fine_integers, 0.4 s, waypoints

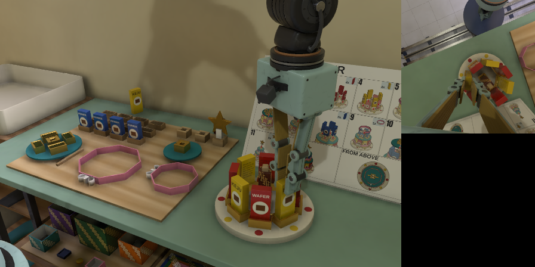R 491 -407 120, 1 0 -100, 50 86 0, 17. Camera -140 -580 551, 77 45 -45, 49 -87 -4
49108,-40705,12016,8197,30254,18,1681

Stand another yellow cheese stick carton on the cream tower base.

49113,-40691,10661,8189,30246,14,1304
